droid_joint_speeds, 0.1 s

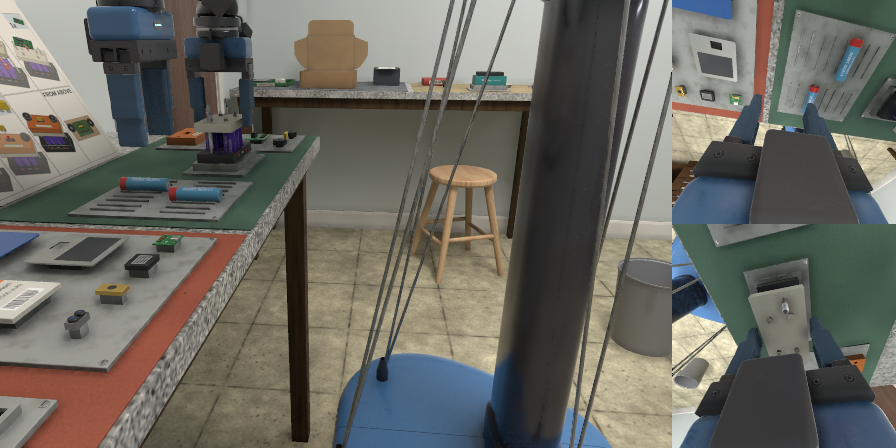R joints -32 9 81 0 -89 -58, 426 4 879, 0 0 -100, 100 1 0, 68. L joints 9 -1 97 0 -96 -9, 423 273 906, 0 0 -100, 1 -100 0, 58. Torso joints 832. Base. Camera 156 806 1001, 10 -93 -35, -99 -11 0

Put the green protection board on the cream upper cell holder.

[0.00, 0.00, 0.01, 0.00, 0.00, 0.00, 0.23, 0.00, 0.00, 0.01, 0.00, 0.00, 0.00, 0.38, 0.000, 0.000, 0.000, 0.00]
